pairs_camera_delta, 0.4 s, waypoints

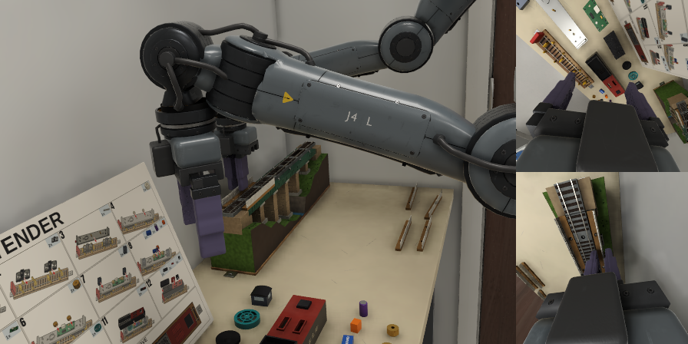R -44 25 1109, 9 95 31, -91 -5 42, 14. L -68 69 623, 9 95 31, -31 -27 91, 94. Base. Camera 516, -9 -95 -31

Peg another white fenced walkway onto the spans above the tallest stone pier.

R: position x=+55 y=-19 z=-9 rotation rx=+0.0 ry=+0.0 rz=+0.1 grip=+7 | L: position x=+0 y=+0 z=+0
